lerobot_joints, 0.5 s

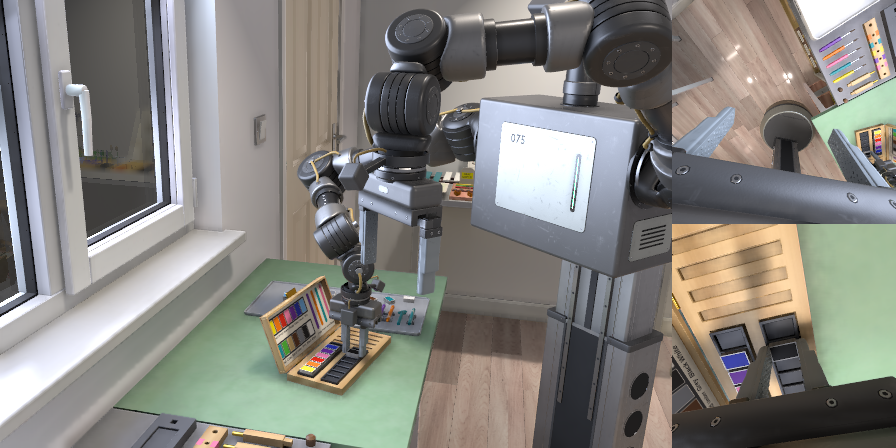R joints 55 56 -96 123 -70 -35 121, 310 -332 39, 0 0 -100, -52 85 0, 30. L joints 129 10 -128 75 -72 44 149, 598 178 457, 0 0 -100, 0 -100 0, 110. Torso joints 807. Base. Camera 1090 809 756, -51 -81 -29, -85 53 2
{"right_j1.pos": 55.3, "right_j2.pos": 55.6, "right_j3.pos": -95.6, "right_j4.pos": 123.2, "right_j5.pos": -69.9, "right_j6.pos": -34.8, "right_j7.pos": 120.9, "right_grip.pos": 27, "left_j1.pos": 128.6, "left_j2.pos": 10.1, "left_j3.pos": -128.1, "left_j4.pos": 75.2, "left_j5.pos": -71.6, "left_j6.pos": 44.0, "left_j7.pos": 149.3, "left_grip.pos": 100, "t1.pos": 807.4, "forward.pos": 0.0, "left.pos": 0.0, "turn_left.pos": 0.0}

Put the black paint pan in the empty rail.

{"right_j1.pos": 55.3, "right_j2.pos": 55.6, "right_j3.pos": -95.6, "right_j4.pos": 123.1, "right_j5.pos": -69.8, "right_j6.pos": -34.8, "right_j7.pos": 120.7, "right_grip.pos": 41, "left_j1.pos": 128.6, "left_j2.pos": 10.1, "left_j3.pos": -128.1, "left_j4.pos": 75.2, "left_j5.pos": -71.6, "left_j6.pos": 44.0, "left_j7.pos": 149.3, "left_grip.pos": 100, "t1.pos": 807.3, "forward.pos": 0.0, "left.pos": 0.0, "turn_left.pos": 0.0}
